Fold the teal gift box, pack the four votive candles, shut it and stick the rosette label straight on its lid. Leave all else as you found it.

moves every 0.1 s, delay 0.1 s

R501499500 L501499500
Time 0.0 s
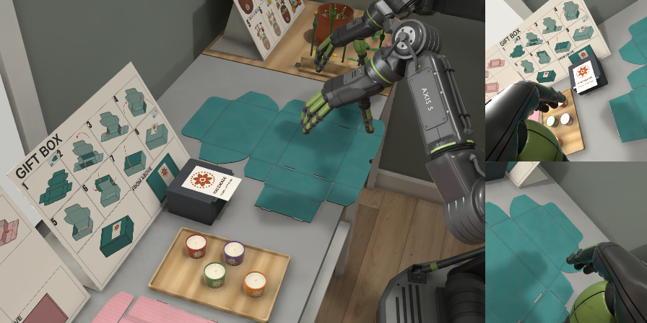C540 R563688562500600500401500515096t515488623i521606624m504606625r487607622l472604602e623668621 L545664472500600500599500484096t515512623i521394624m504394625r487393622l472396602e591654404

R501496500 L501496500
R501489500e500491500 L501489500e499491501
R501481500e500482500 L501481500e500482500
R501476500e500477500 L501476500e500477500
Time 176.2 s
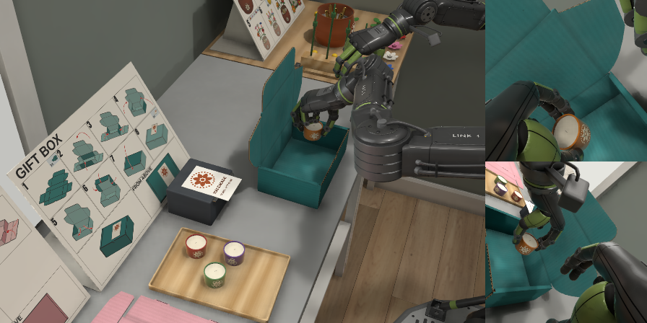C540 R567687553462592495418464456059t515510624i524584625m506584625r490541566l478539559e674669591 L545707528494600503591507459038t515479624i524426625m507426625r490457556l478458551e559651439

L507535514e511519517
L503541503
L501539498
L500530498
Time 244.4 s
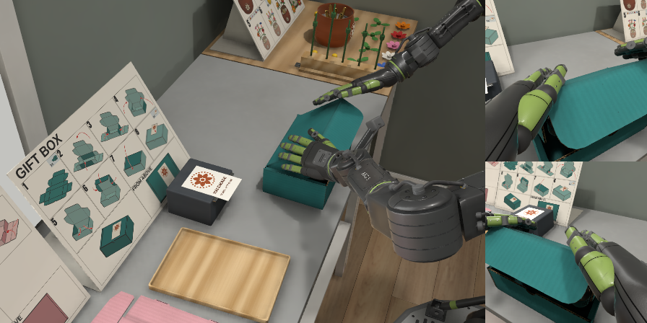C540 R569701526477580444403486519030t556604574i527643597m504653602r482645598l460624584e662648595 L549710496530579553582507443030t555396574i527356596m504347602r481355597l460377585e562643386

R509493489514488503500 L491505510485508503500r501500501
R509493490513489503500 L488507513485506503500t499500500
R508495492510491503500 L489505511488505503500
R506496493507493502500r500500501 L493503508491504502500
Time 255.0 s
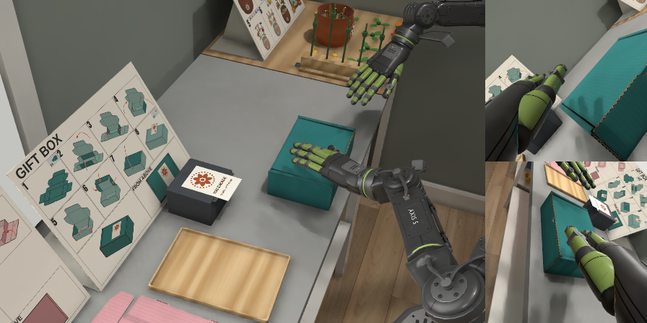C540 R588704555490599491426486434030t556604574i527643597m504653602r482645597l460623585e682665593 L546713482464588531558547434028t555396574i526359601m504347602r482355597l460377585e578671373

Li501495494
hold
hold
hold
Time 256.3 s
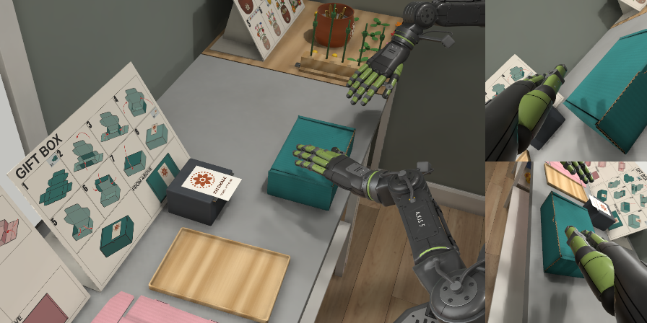C540 R587704555490599491426486434030t556604574i527643597m504653602r482645597l460623585e681665593 L547712478465588531558547434028t556396574i526360601m504347602r482355598l460377585e580669370

Lt514562538i498524518m502527519r504572519l506542520
Lt479584545i498525516m502540518r507597484l515576501
Lt442584529m501530511r506573454l517570468
Lt447556511i499512506m500518504r503530452l505539460
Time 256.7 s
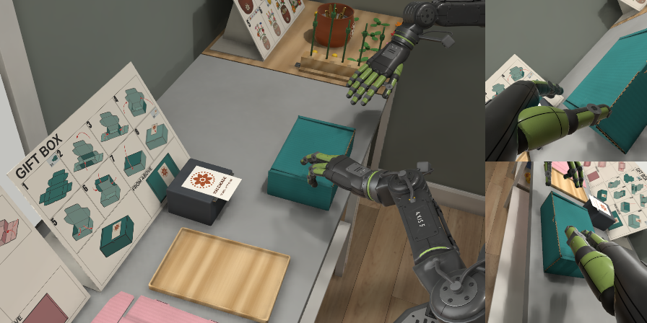C540 R587704555490599491426486434030t556604574i527643597m504653602r482645597l460623585e681665593 L547712478465588531558547434071t561471620i524386621m506382623r488447602l473441598e580669370

Lt472528499i500506503m500507501l506507473
Lt491510497r501500493l503500491
Lt494503499r501500498l502499496
L499499499t495496501i500505501m500505500
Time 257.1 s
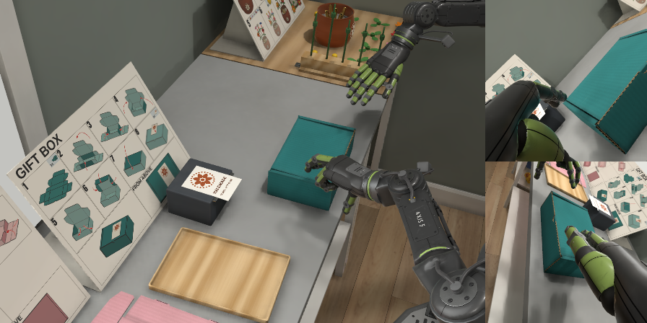C540 R587704555490599491426486434030t556604574i527643597m504653602r482645597l460623585e681665593 L547712478465588531558547434096t519512623i524394624m506394625r490460567l478462561e580669370

L492497499502498502500i500505501
L484495499504495505500t499494501i500504500m500505500
L481495499505494506500i500500499m500504500
L480495499506493506500t500496500i500497498m500505500
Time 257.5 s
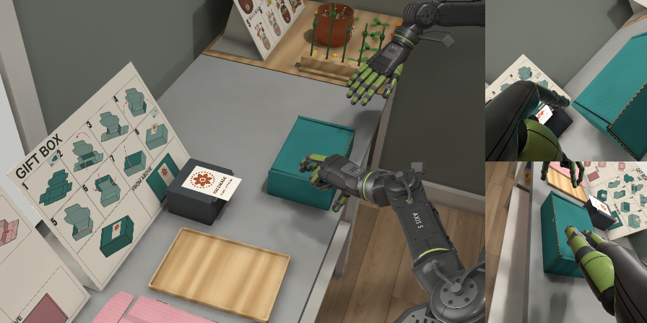C540 R587704555490599491426486434030t556604574i527643597m504653602r482645597l460623585e681665593 L543711478461586532559551437091t515507625i523403627m506398625r490460566l479461560e580670370

L480495499506493506500t500497500m500504500
L480495499505494507500t500496500i501501498m500505500e500507506
L480496499505494507500i501494498m500502500e499506507
L480495500505493506500t500488501i500499500m500506500r500500497l500500498e500509508
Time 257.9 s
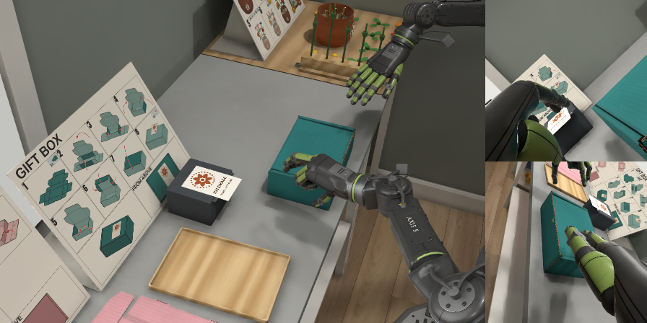C540 R587704555490599491426486434030t556604574i527643597m504653602r482645597l460623585e681665593 L534709478450579535559561447083t515502625i523404627m506404625r490460566l479461560e581673372

L481495500505493506500t500497500i500501499m500503500r499500500l500501500
L481495499505494506500t500498499i500510499m500505500r500500501l500500501
L480495499505494506500t500501499l500500501
L480495500506493507500t500496500i500497500m500504500
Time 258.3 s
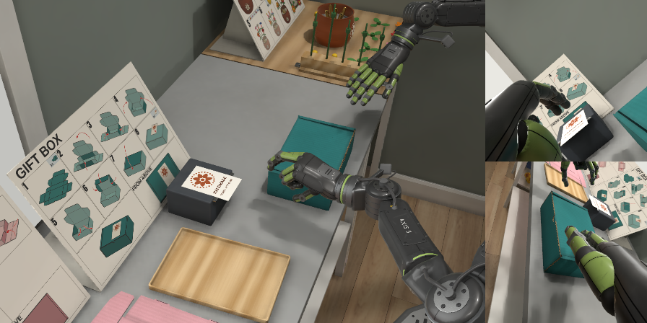C540 R587704555490599491426486434030t556604574i527643597m504653602r482645597l460623585e681665593 L524707478440572535558570458073t515496625i524407626m506409625r490460566l479461559e581677375

L480495499506493507500t500484500i500502501m500510499r500500497l500500498
L480496499505494506500t500497500i500504500m500501500r499500500l500500499
L481498500504494505500t500491500i499511500m500503500r500500499l500500499
L483502501504495505500t500498499i500504499m500505500r500500502l500500501e497508513
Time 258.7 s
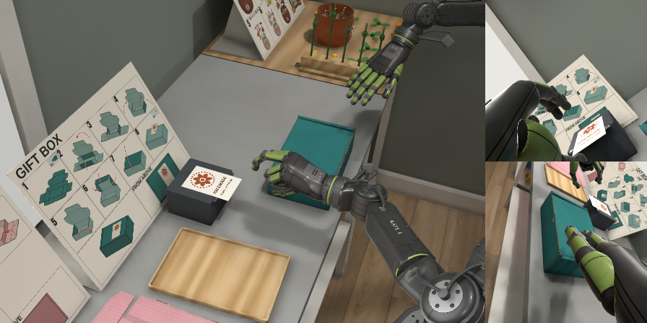C540 R587704555490599491426486434030t556604574i527643597m504653602r482645597l460623585e681665593 L513705478429562534555579471059t515487625i524412626m506415625r490460565l478461559e582682380

L486507502503497504500i500504499m500505500r500500501
L489510502502498502500t500497500i500508500m500505500
L492511501i500505500m500505500
L494511501t500497500i500510500
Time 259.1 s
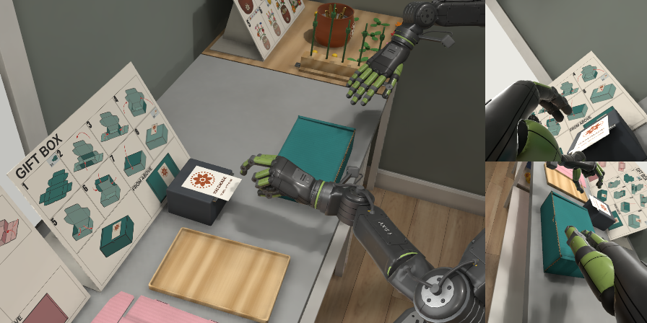C540 R587704555490599491426486434030t556604574i527643597m504653602r482645597l460623585e682665593 L507708479425558533553582477047t515483624i523421625m506422625r490460566l478461559e581686385

L495512501t500497500i500505500m500505500
L496511502t500497500i500505500m500504500
L498506501t500497500i500503500m500504500
Li500502500m500501500
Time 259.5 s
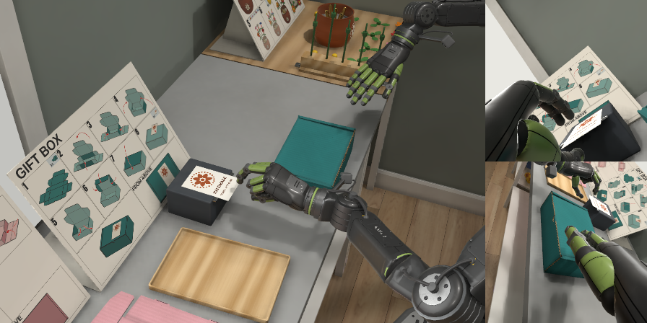C540 R587704555490599491426486434030t556604574i527643597m504653602r482645597l460623585e682665593 L505713480425557533553582477037t515479624i523428625m506428625r490460566l478461559e581688388

Lt500491498i500505499m500504499r500500498l501500498
Lt500498500i500501500m500501500r500499500l501500500
L499500499t500498500i500503500m500503500r500500501
L493503501500499500500i500500501m501500500r500500501l500500501
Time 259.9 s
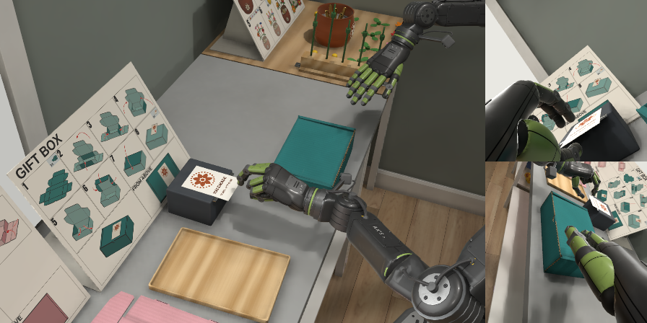C540 R588704555490599491426486434030t556604574i527643597m504653602r482645597l460623585e682665593 L505714480425557533553582477028t515474623i523432625m506431625r490460565l479461558e582689388

L487506503t501490498i500505499m500505499r500500498l500500498
L486504504500499501500t500497501i500504500m500504501r499500500l500500501
L487501504t500498501i500505500r500500501l500500501
L488500504t499500501m500504501
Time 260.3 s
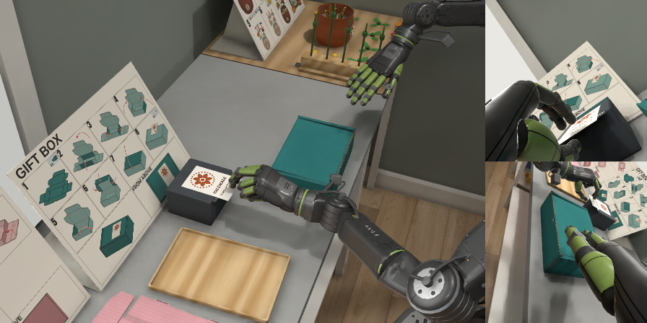C540 R587704555490599491426486434030t556604574i527643597m504653602r482645597l460623585e682665593 L499716482424557532552582477020t516470624i523435625m506435625r490460565l479461559e581690392

L489500504t500497499m500502499
L494499502t501489497i500505499m500506498r500500497l500500498
Lt500498500i500501500m500502500r500500499l501500500
L501499500t500495499i500503499m500503499r500500498l501500499
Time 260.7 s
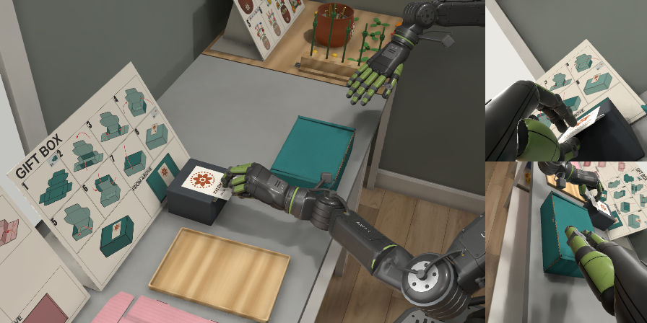C540 R587704555490599491426486434030t556604574i527643597m504653602r482645597l460623585e682665593 L495716483424557532552582477009t516464623i523440625m506439624r490460565l478461559e579690396

Lt499502502i500503501m500503501r500500501l500500501
Lt499499501r500500501
Lt500499501i500504500m500503501l500500501
Lt500496500i500506500m500505500
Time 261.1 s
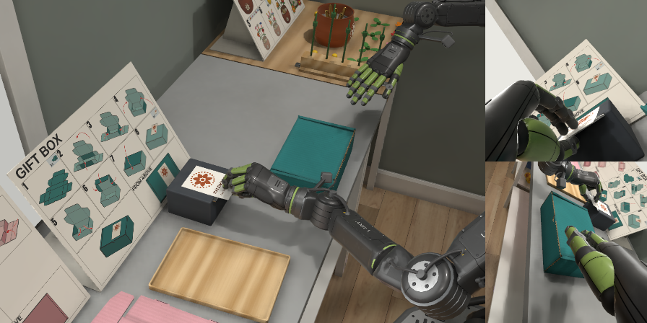C540 R588704555490599491426486434030t556604574i527643597m504653602r482645597l460623585e682665593 L495716484424557532552582477007t515464624i524443626m506442625r490460566l478461559e579690396

Lt500495500i500506500m500505500
Lt500495500i500501500m500505500
Lt501493497i499505498m500503498l500500499
Lt502482492i498510495m499507495r500500497l500500498
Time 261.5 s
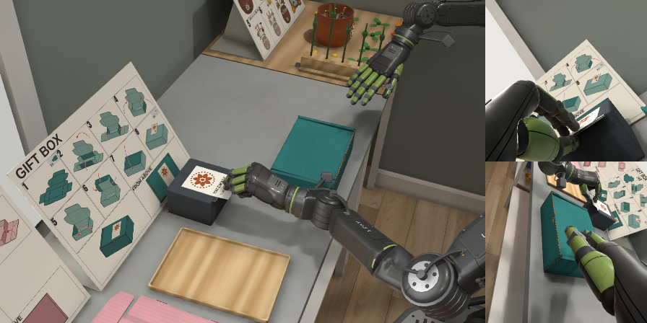C540 R588704555490599491426486434030t556604574i527643597m504653602r482645597l460623585e682665593 L495716484424557532552582477001t515462625i524446626m506446626r490460566l479461560e579690396

L500500499t503473487i496515493m499513492l501500497
Li496516493m499514492r500500497
Lr500500497l501499497
L501502499500500499500r500500497
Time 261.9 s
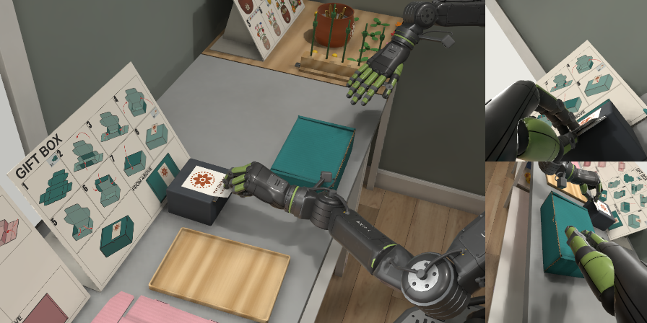C540 R588704555490599491426486434030t556604574i527643597m504653602r482645597l460623585e682665593 L495715484424557532552583478000t516458623i524447626m507446625r490460563l479461557e579690396

Lr500500497l500500498
Li493514493r500500497l500500498
Ll500499498
L502501500
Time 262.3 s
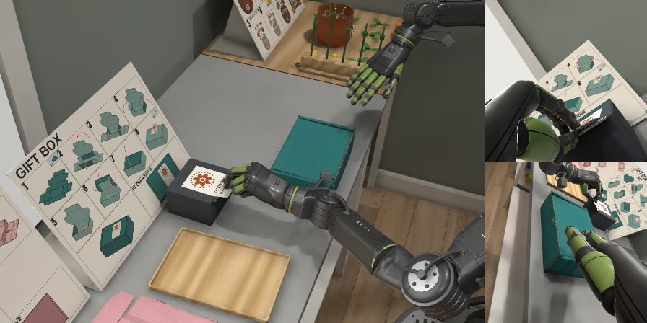C540 R588704555490599491426486434030t556604574i527643597m504653602r482645597l460623585e681665593 L495715483424556532552583478000t516459623i524447625m508447625r490460559l479460554e579690396

L500493500t503476488r500499498l500499498e496495499
L498484500e493491497
L496477501
L494472502t504477489r499498499l500499499
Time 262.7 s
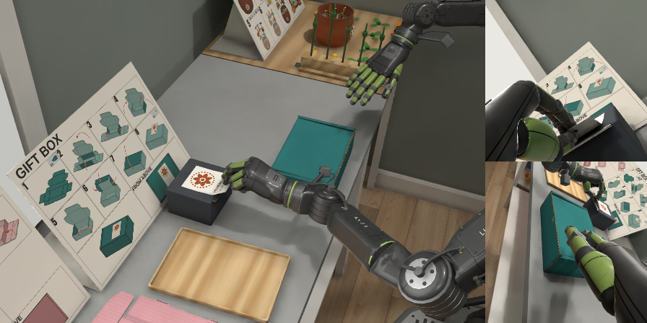C540 R587704555490599490426486434030t556604574i527643597m504653602r482645597l460623585e682665593 L494711484424557532553582478000t515457623i522448625m508448624r490459557l478459551e578688395

L492469503
R499500500 L491467504
R485504505500495500500 L495464503e489485499
R471508510500490500500 L503464503e491485496
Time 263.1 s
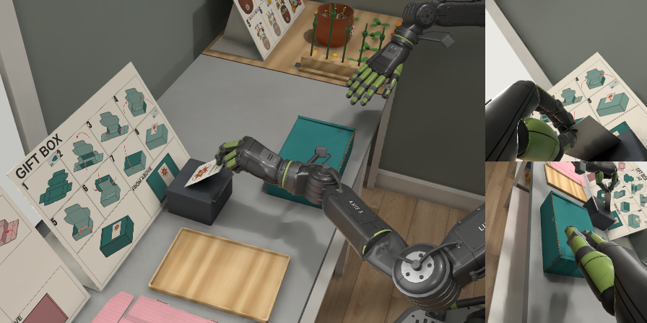C540 R587705555490599491427486433030t556604574i527643597m504653602r482645597l460623585e681665593 L490698486424557532553582478000t515457623i522448625m508448624r490457556l478458551e574684395

R465510511500488500500 L520476509501500502500e498496499
R466510509500489500500 L537490516502500503500e504508504
R469510505500492500500 L546498520502499504500e508515509
R472510501501496501500 L547501521501499504500e509518513
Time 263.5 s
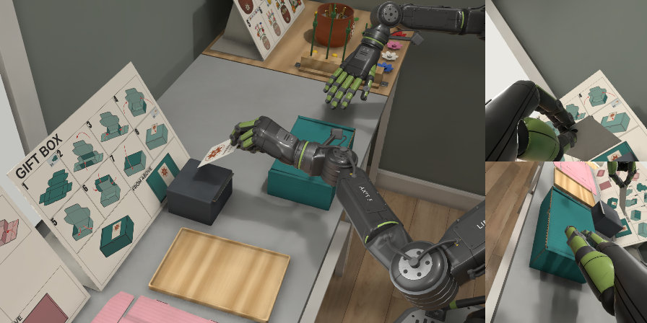C540 R571709560492599488439486422030t556604574i527643597m504653602r482645597l460623585e664671589 L501690491423555532550584479000t515457623i522448625m508448624r490457556l478458551e573682395

R474510498501498501500 L547502522501500504500e510519516
R477510496 L546502521501500504500e510519518
R485506496 L546501521502499504500t504478490m497513492e511519520
L546502522502500504500e512519522
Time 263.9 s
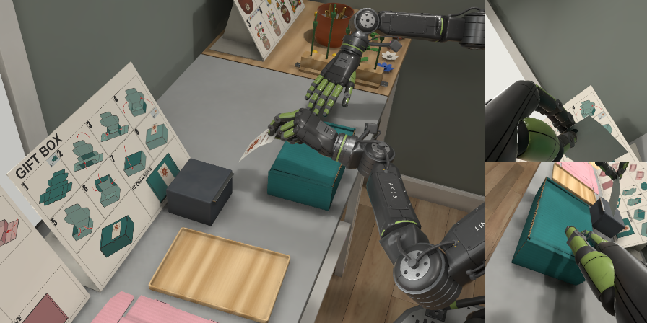C540 R560714559492599488441486420030t556604574i527643597m504653602r482645597l460623585e651673583 L521690500419549533546587481000t515457623i522448625m508448624r490457556l478458551e577689400

L546502522502500504500e514518523
L545502522501500504500e515517525
L539504525501500503500e514515529
L532506528501499502500e513513532
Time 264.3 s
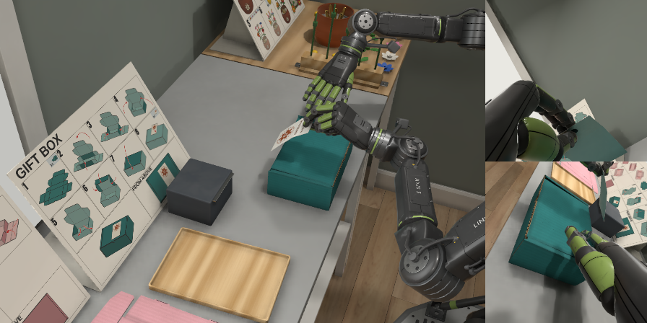C540 R560714559492599489441486420030t556604574i527643597m504653602r482645597l460623585e650673583 L540691510417544533541590484000t515457623i522448625m507448624r490457556l478458551e583697410

L522508530e511509534
L515508530500500501500
L508505518
hold
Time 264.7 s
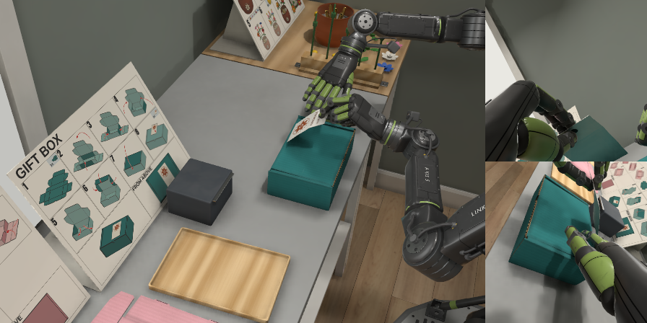C540 R560715559492599489441486420030t556604574i527643597m504653602r482645597l460623585e650673583 L549695523415542533539591484000t515457623i522448625m507448624r490457556l478458551e588702424

L501499498
hold
L501500498
L502505498500502500500
